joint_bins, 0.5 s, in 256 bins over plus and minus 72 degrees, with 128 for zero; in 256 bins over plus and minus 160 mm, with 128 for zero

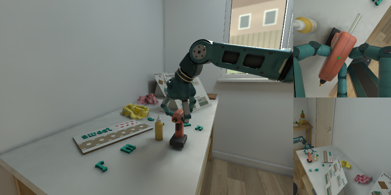R joints -38 -5 110 -3 -63 162, 382 184 111, 20 -16 -97, -63 -78 0, 31, tips 0 -30 137, 18 10 136, -18 10 136. Torso joints 809. Base. Camera -75 413 287, 96 -20 -19, -21 -98 -3

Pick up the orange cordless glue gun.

134 126 134 161 119 80 27 128 128 128 128 127 128 127 127 128 128 128 128 128
